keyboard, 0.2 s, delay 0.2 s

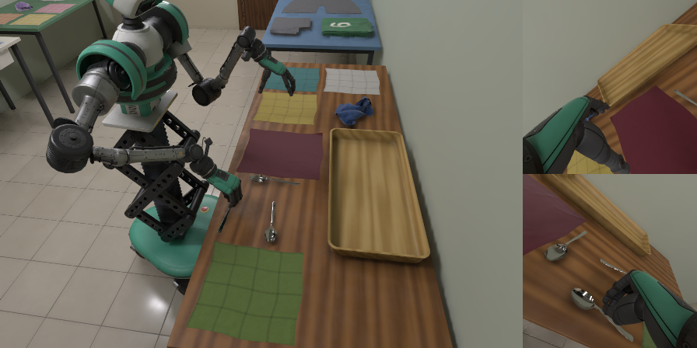R -130 849 841, 0 100 1, 98 0 -20, 0, tips 15 41 124, 21 54 125, 4 52 125, -12 53 122, -28 55 109. L 33 645 1200, 0 100 0, -98 0 18, 96, tips 15 12 123, 21 -106 124, 4 -106 125, -13 -107 122, -28 -104 102. Base. Camera 1680, -2 66 75, 100 3 0

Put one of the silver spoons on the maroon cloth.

R> d1 w7 e1 j2 z18 thumb 0 -3 0 index 0 2 0 middle 0 3 0 ring 0 4 1 little 0 3 0
